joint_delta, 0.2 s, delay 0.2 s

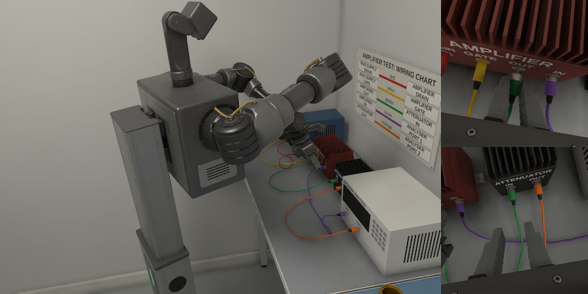R joints 102 -7 -122 102 -71 -15 40, 519 -44 143, 41 -16 -90, -36 -93 0, 26. L joints 85 16 -122 90 -31 -32 -46, 631 81 56, 55 -22 -81, -36 -93 0, 13. Torso joints 837. Base. Camera -294 -930 836, 38 81 -45, 88 -47 -11

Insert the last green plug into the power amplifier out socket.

R499501499497502500496500 L498489504469500519492487 B500500500
